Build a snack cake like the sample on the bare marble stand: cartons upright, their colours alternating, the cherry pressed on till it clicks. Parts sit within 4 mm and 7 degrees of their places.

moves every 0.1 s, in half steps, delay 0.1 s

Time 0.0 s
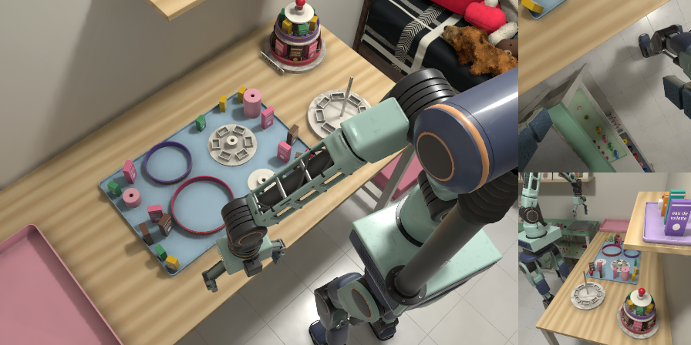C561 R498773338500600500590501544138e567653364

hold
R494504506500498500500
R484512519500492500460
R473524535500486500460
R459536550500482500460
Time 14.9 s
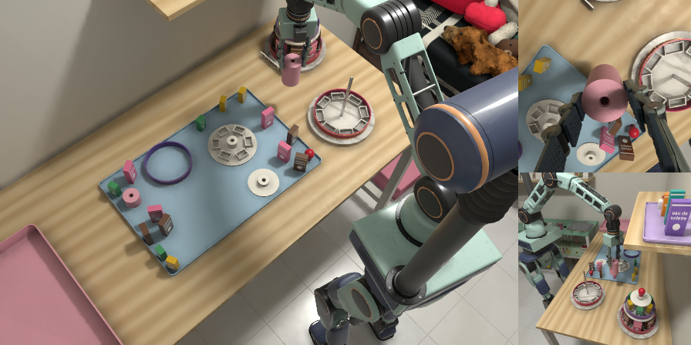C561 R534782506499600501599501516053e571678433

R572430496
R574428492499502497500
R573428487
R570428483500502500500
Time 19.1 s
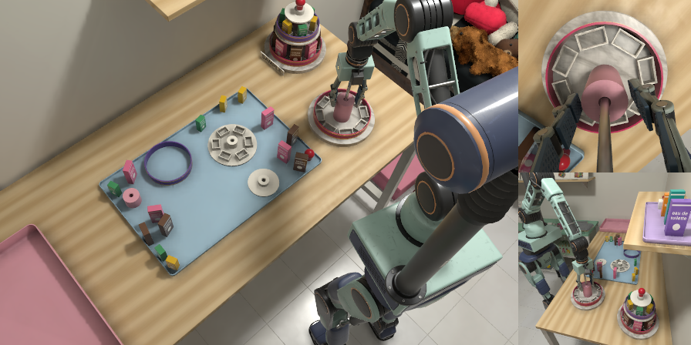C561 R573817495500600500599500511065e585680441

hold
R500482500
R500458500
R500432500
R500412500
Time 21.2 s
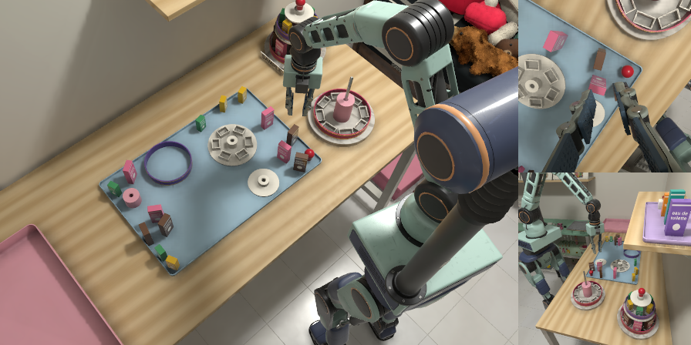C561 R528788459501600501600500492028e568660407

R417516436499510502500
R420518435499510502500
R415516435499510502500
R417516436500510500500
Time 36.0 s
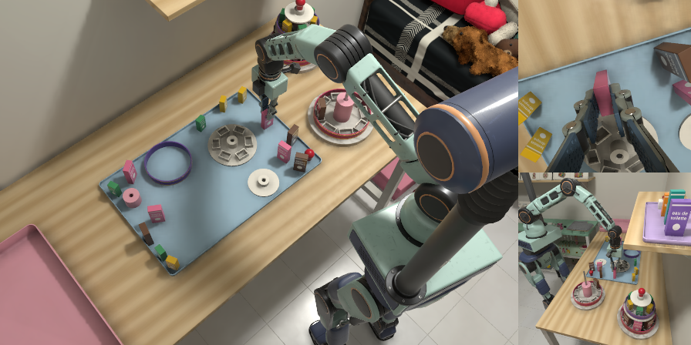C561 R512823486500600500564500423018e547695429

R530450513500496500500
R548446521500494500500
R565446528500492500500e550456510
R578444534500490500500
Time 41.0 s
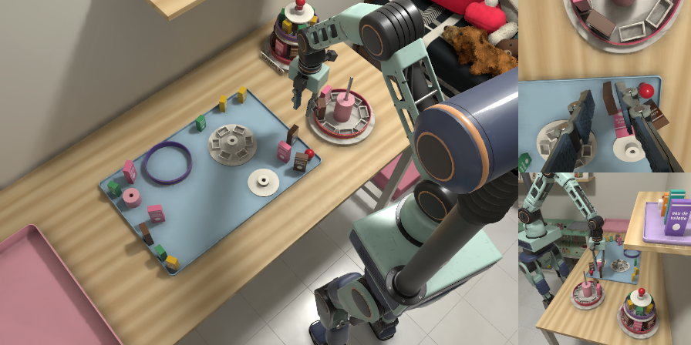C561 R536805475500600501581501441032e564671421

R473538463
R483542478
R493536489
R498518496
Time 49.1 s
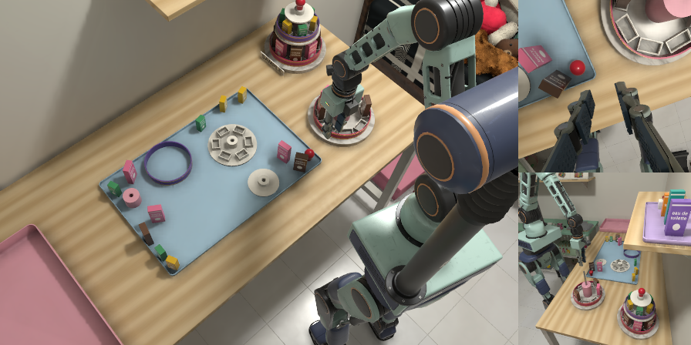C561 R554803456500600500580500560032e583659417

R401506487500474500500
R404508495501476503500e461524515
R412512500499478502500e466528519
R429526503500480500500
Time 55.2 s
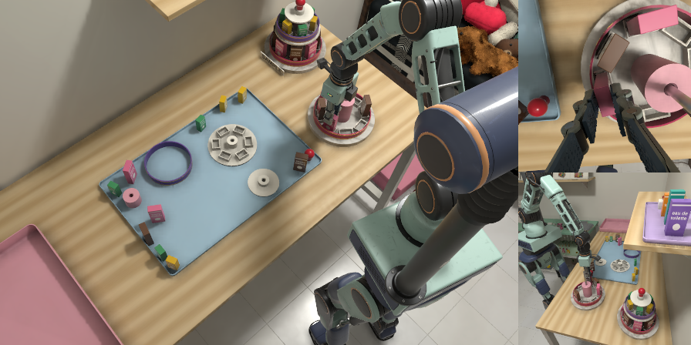C561 R562820481499600501562499579027e587676438

hold
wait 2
R500480500
R499458497
R491444488499496497500
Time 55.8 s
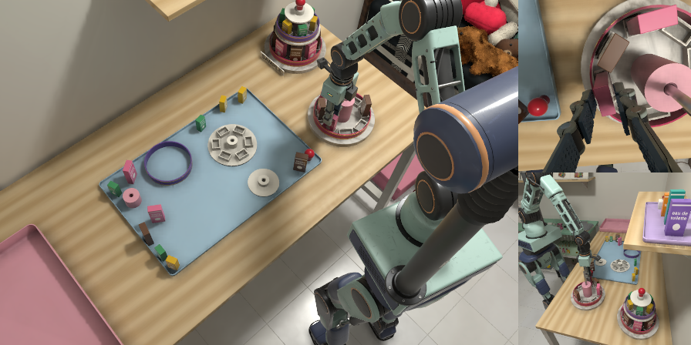C561 R562817481499600501562499579027e588673436

R483442474498490496505
R469456454498484496500
R457470438496478495500
R448484423495472493500
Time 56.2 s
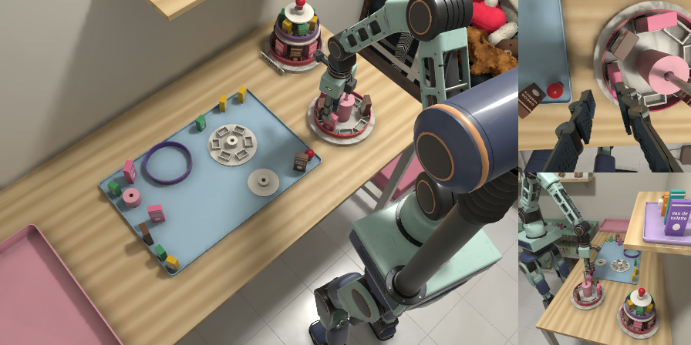C561 R557806473502600500554499584032e585666427

R440490416493468492500
R441496415493470492500
R448502423495472493500
R455522434497476494500
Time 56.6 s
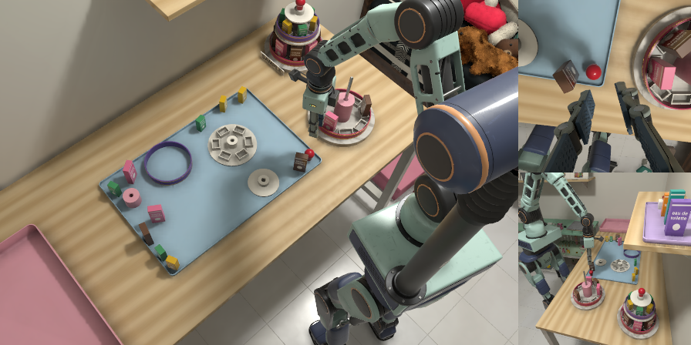C561 R544804456508600498534499594032e577664421

R465540449498482496500
R479544472498490499500
R492536486498496499500
R498520496
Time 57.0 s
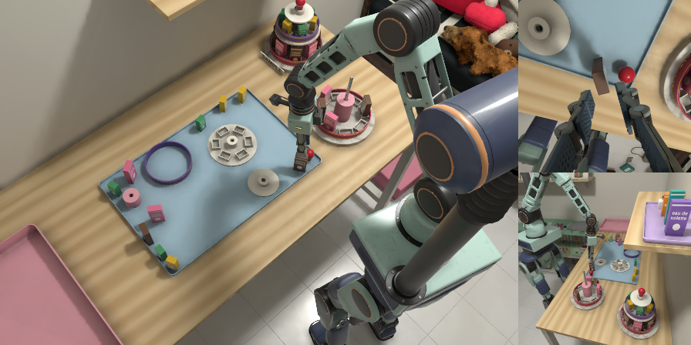C561 R538812446511599498523500597032e569669422

R500508500
hold
hold
R500508500
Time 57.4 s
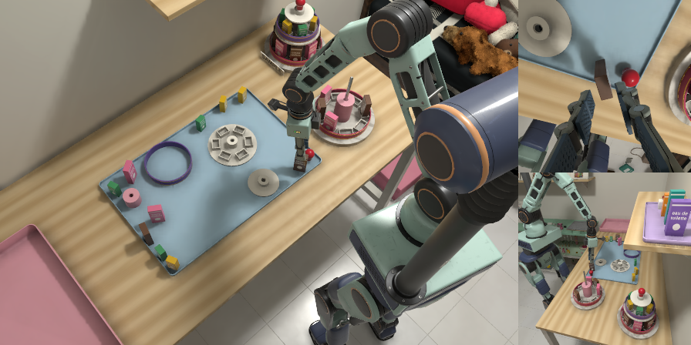C561 R538814446512599497523500597032e568670423

R500520500502502501500
R500534500
R500540500500502500500
R500532500
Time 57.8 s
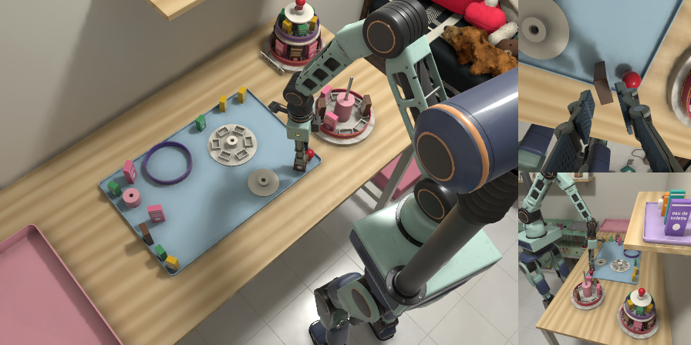C561 R538819446511599498524500597032e565674425

R500518500
R500508500
hold
hold
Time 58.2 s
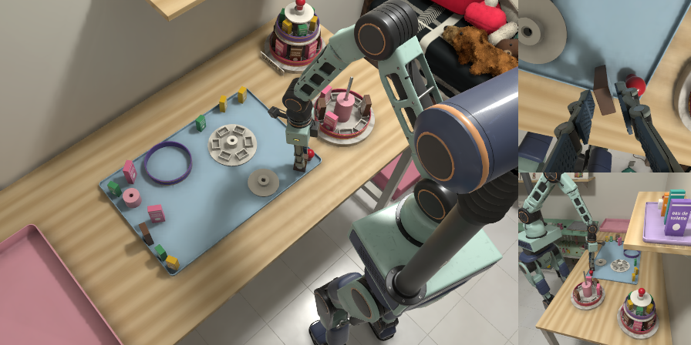C561 R538823446511599498524500597032e564675426

R500498500500500500485
hold
hold
hold
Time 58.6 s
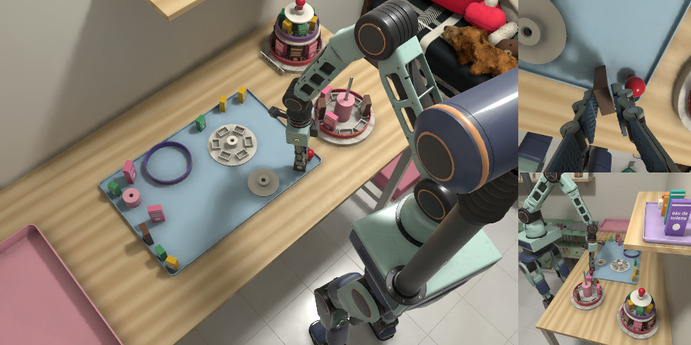C561 R538823446511599498524500597018e564675426

hold
hold
R500480500
R502458501
R511440502500498500500
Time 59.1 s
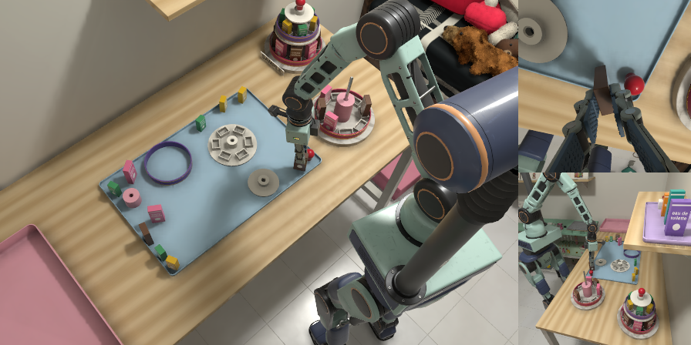C561 R538818446511599498524500597018e566672424

R524436502500494500500
R545448506500490500500
R566464513498488499500
R585476529498484499500
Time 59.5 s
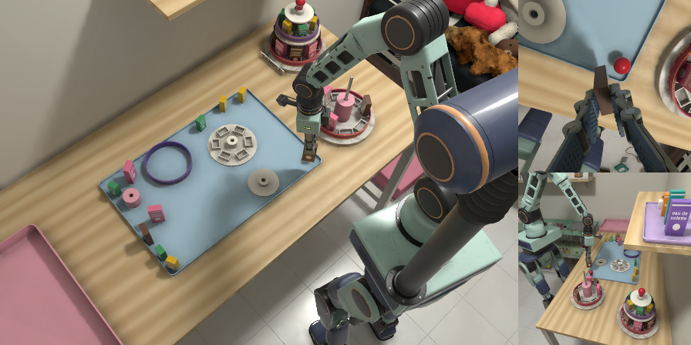C561 R547807448511599499518499598018e577663420

R595484544500480500500
R590488560500478500500
R579490571498478499500
R564494581499480497500
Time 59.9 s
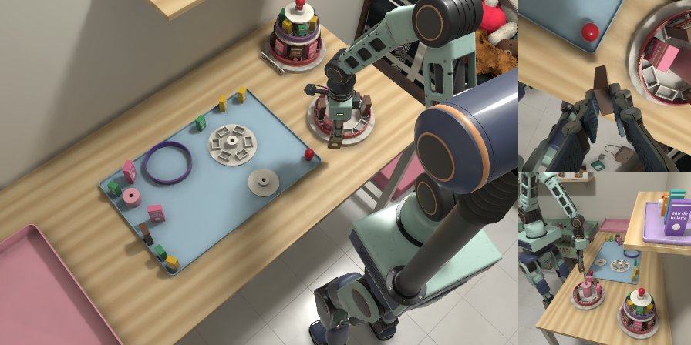C561 R566804460511599500502500600018e590661422

R548502581501482498500
R531520569501484498500
R520538553501488498500
R509544533
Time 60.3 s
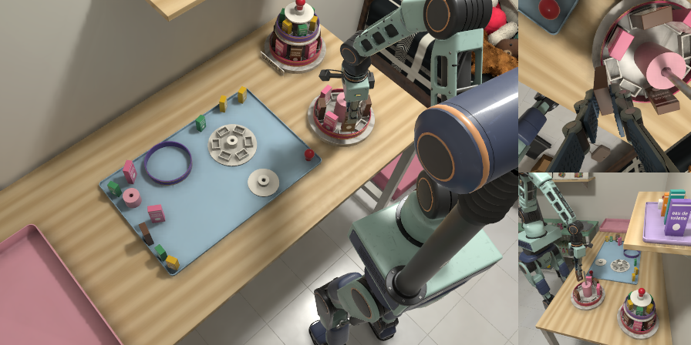C561 R575808475512599501490500599018e594667431

R503540515502498501500
R501522505
hold
hold
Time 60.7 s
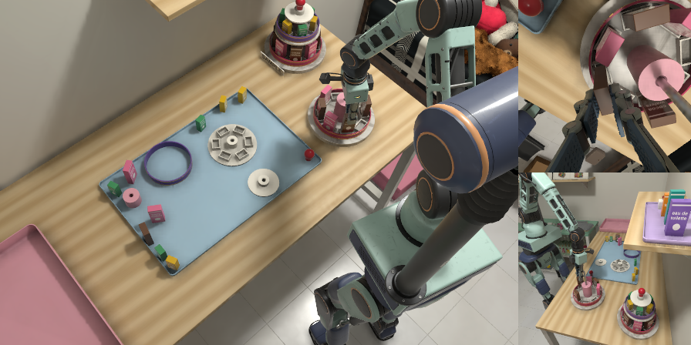C561 R575813477511599501489500599018e593671435

R499500497
hold
R500504500
R500508500502498501500
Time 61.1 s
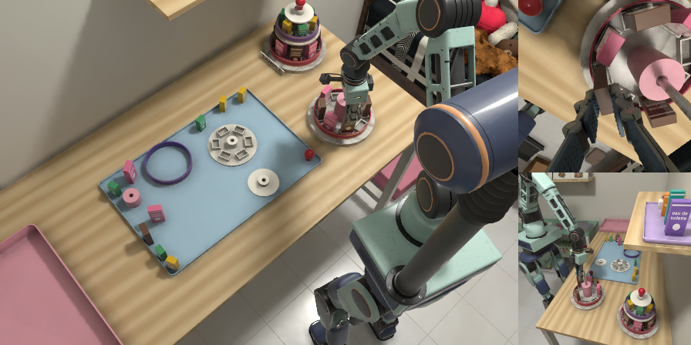C561 R575814477511599502489500599018e593671435

R500512500
R500516500
R499518502
R499516502
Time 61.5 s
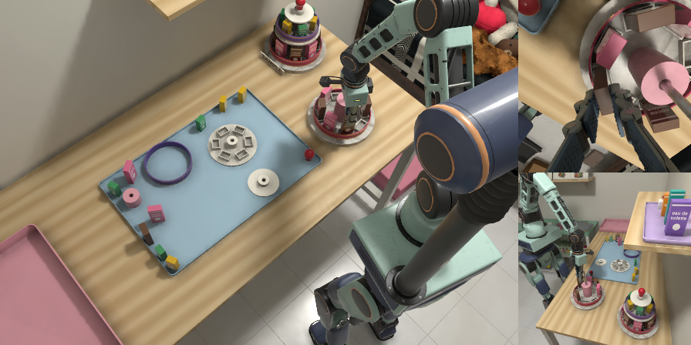C561 R575817477511599502488499599018e592673436

R500514500
R500510500
R500506500
hold
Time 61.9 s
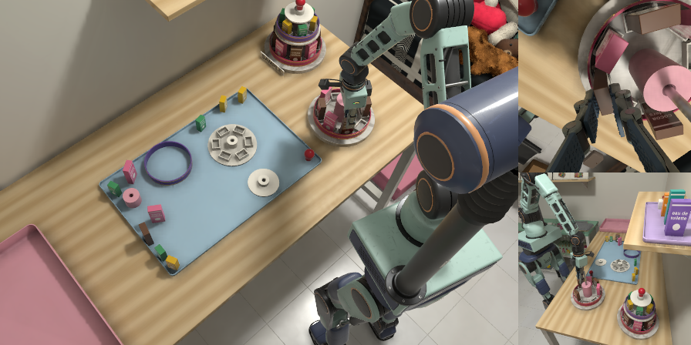C561 R575819477511599502488499599018e591674438

hold
R501502498500500500509
hold
hold
hold
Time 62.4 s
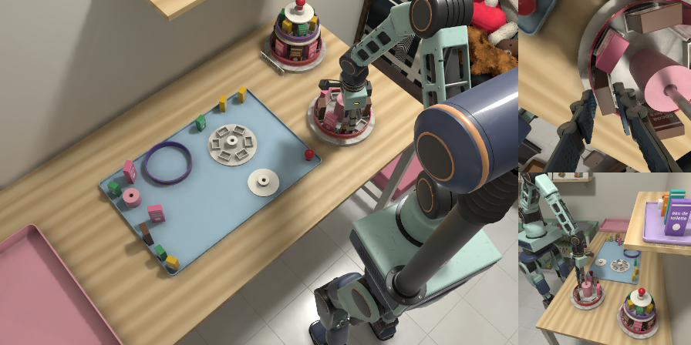C561 R575820477511599502488499599027e591674438

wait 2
R498480499
R494458499
R482446494500502500500
R468446488
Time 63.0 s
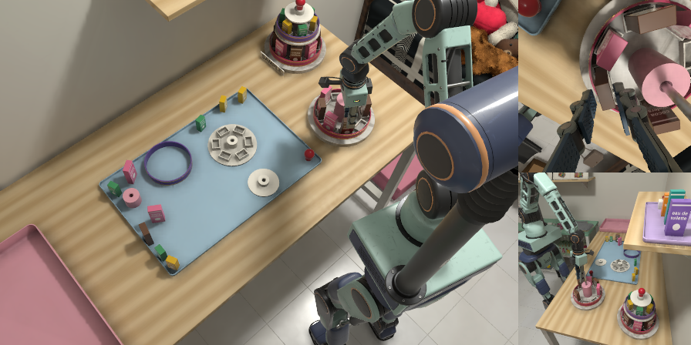C561 R574814477511599503488499599027e592670433

R448460481499504502500e494480478
R435484476498506503500
R421508473498506503500
R408526467500506504500
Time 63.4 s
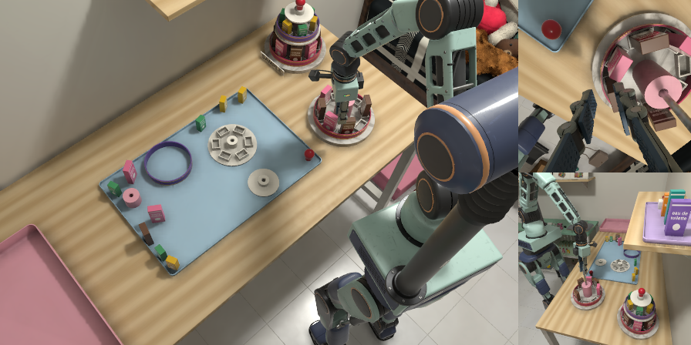C561 R562807472509600502492499600027e588668430

R411534467501506503500
R419534469501506503505
R437528477500504504500
R459518483
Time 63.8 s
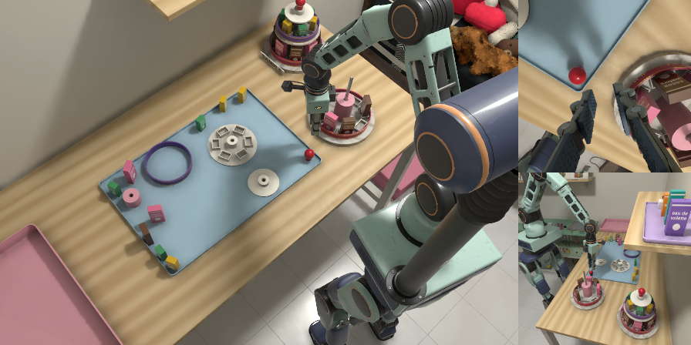C561 R543814465508600501496499600031e576673432

R479508492499502502500
hold
hold
hold
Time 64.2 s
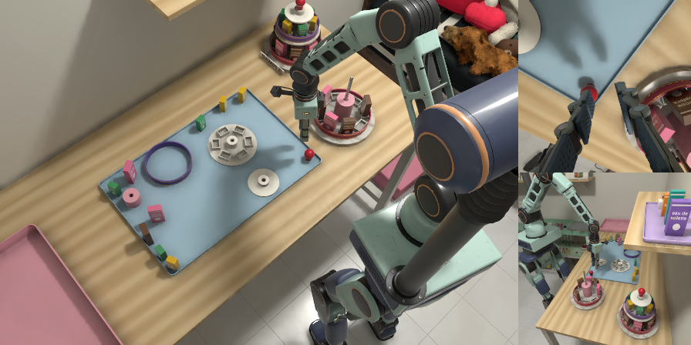C561 R539816464507600501498500600032e575674432

hold
hold
B501502502
B503506508
B505513516
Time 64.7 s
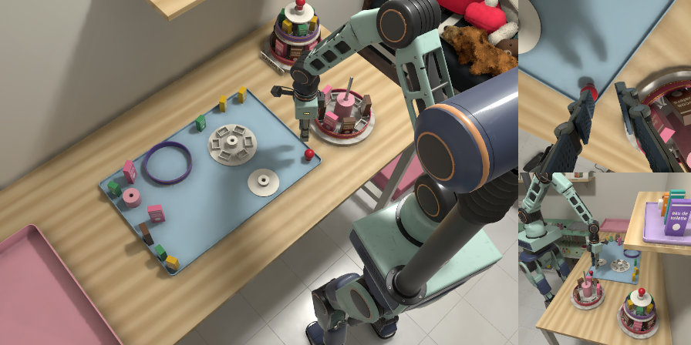C561 R538816464506600501497500600032e573674432

B508520523
B510526530
B512530535
B512533538
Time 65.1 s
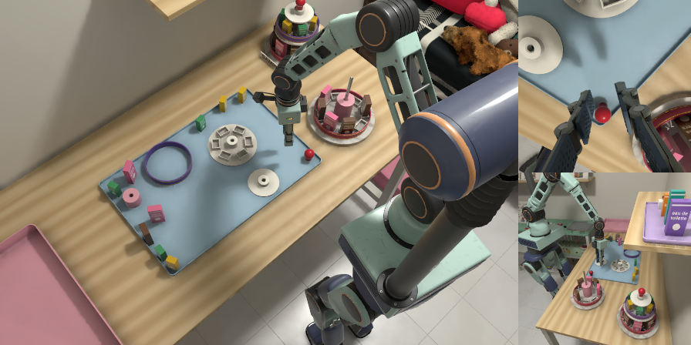C561 R521816457506600501489500599032e556674427

B512534539
B512533539
B512531536
B511527532
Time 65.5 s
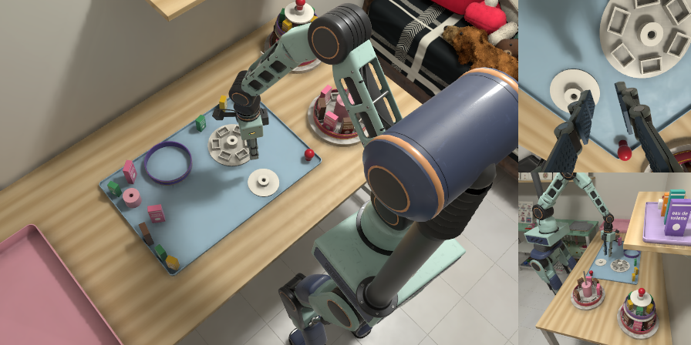C561 R495816444506600502477499597032e534674419

B509523527
B506516520
B504510512
hold
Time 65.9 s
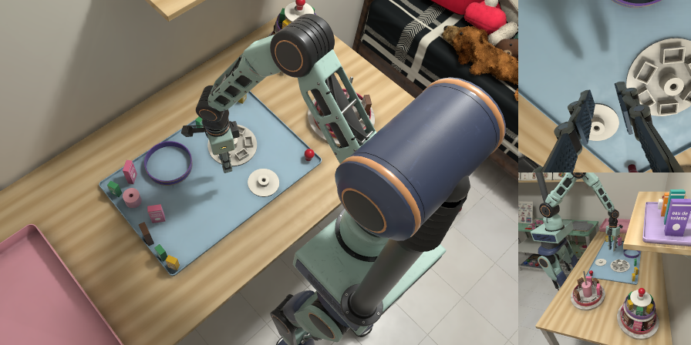C561 R480816434506600503470499595032e522674413

hold
hold
hold
hold
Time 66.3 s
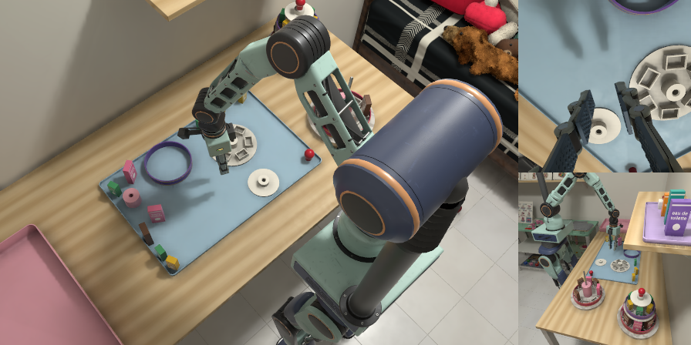C561 R479816434506600502470500595032e522674413

R484496488500502500500
R466488475
R444482458499504502500
R427478446498506503500
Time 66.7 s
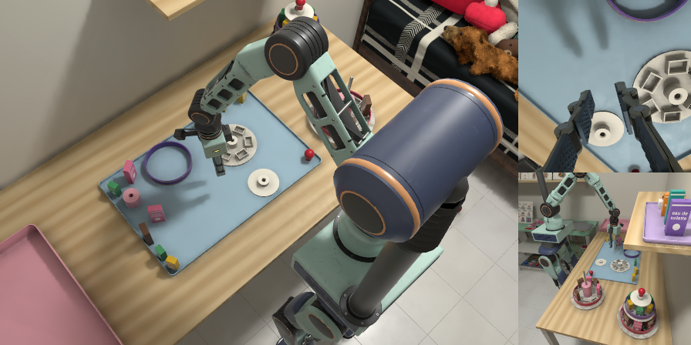C561 R474814431506600502471500596032e519674410

R418474438500508504500
R414472436500508504500
R413472435498506503500
R413474438498506503500
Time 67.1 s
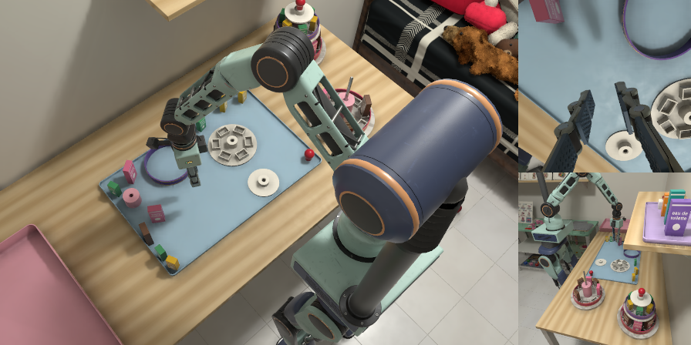C561 R456808417503600501477500597032e512675403

R420480442500506504500
R427492446500506504500
R438516455498506503500
R451536465498504503500
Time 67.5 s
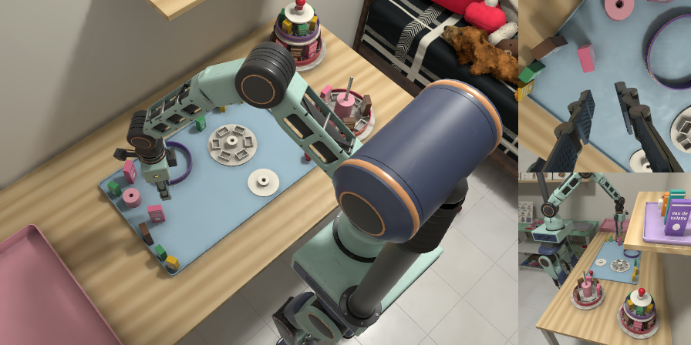C561 R439805405501600500481500598032e504680397

R471544478
R487538490
R497522498
hold
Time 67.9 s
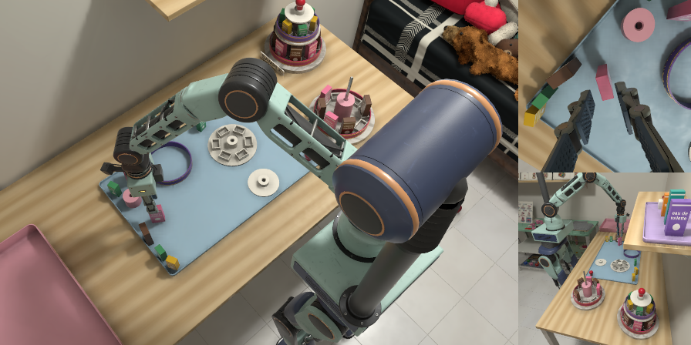C561 R433814401500600500482500598032e499685396

R500500500
hold
R500502500
R502510501
R502520501501500503500
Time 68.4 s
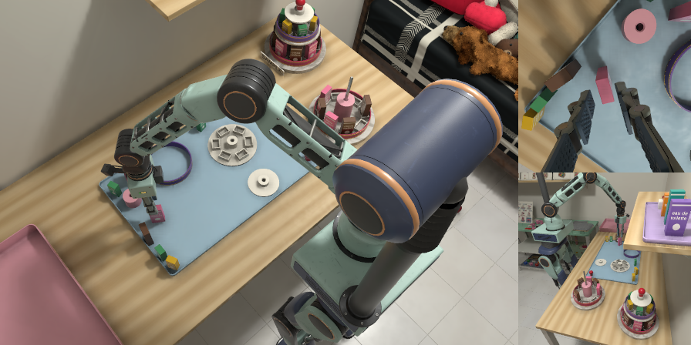C561 R433814401500600500482500598032e499686396

R500532500
R500538500500500500500
R500530500
R500518500
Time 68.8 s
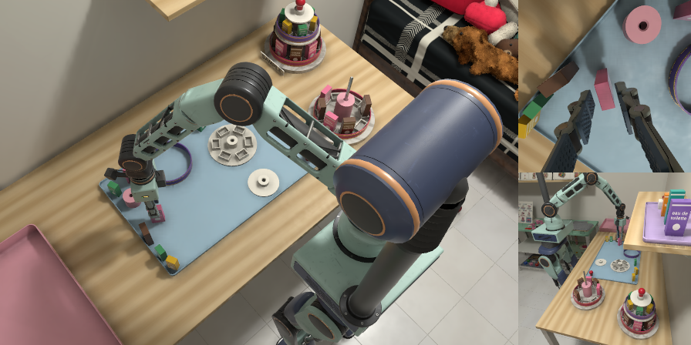C561 R433821401499600500482500598032e496690397

R500508500
hold
hold
R500498500500500500485
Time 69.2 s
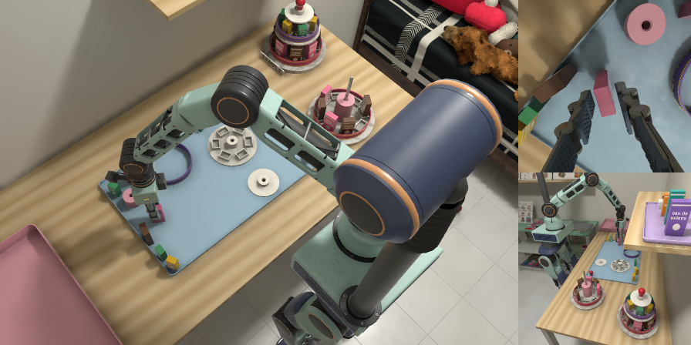C561 R433823401499600500482500598032e496690397

hold
R500500500
hold
hold
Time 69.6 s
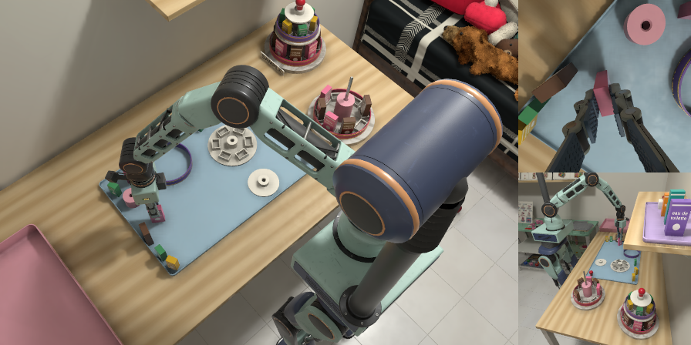C561 R433823401499600500482500598018e496690397

hold
R505482503
R511462509500502500500
R526450520500504500500
R542452531500506500500
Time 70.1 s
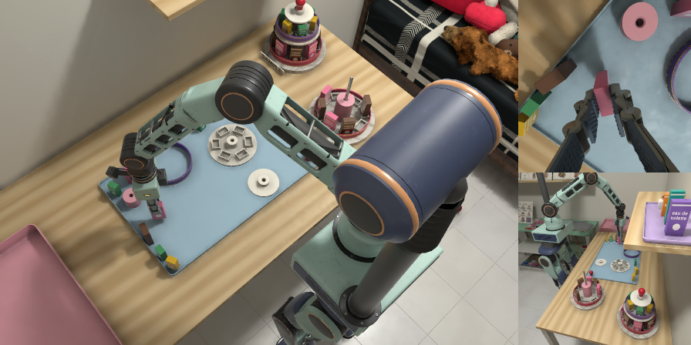C561 R436816403499600500484500599018e500685397

R562460545500510500500
R579466555500514500500
R585468561498514499500
R586468564498514499500
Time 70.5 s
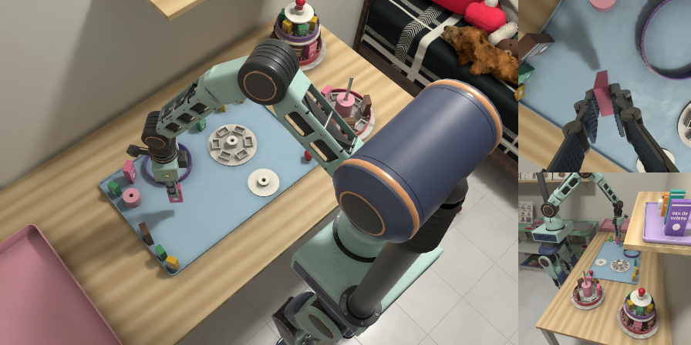C561 R452808414498600500493500600018e512674402

R585470561500514500500
R585470561501514498500
R585468561499514497500
R586468564499514497500
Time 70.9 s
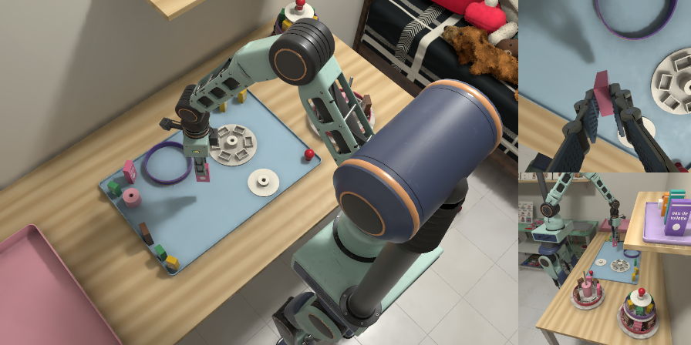C561 R471801428498600500504500600018e526665405

R585468561501514498500
R585468561501514498500
R585468561498514499500
R586470564498514499500
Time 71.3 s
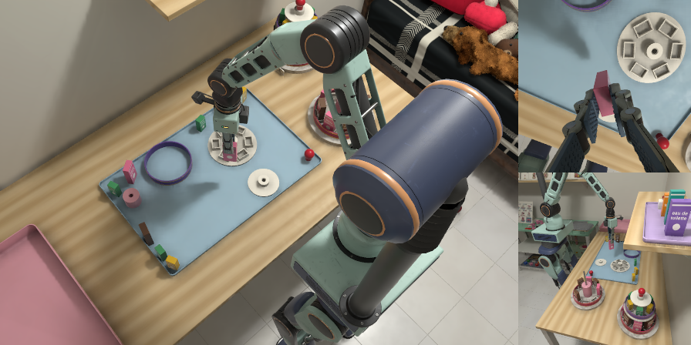C561 R490794441498600500514500599018e539660406

R587470562501514498500
R587468562501514498500
R584466563501514498500
R584468563500514500500
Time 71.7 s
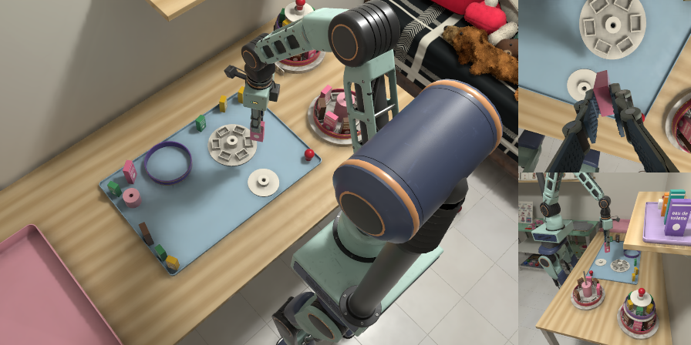C561 R509787455499600500525500597018e550656405

R584470563500514500500
R588468563501514498500
R586468564501514498500
R587468562500514500500
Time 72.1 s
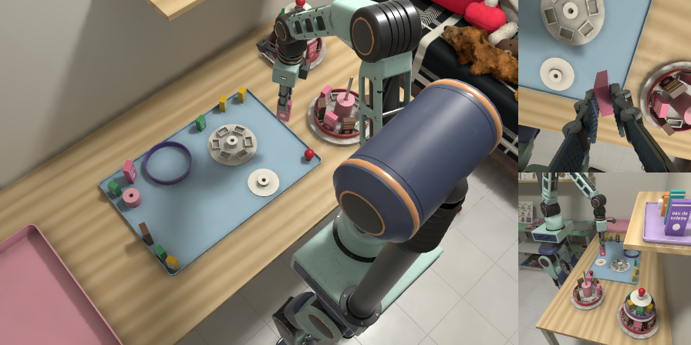C561 R528780469499600501535500594018e558655406

R585470561500514500500
R584470563501514498500
R582470562501514498500
R585468561501514498500
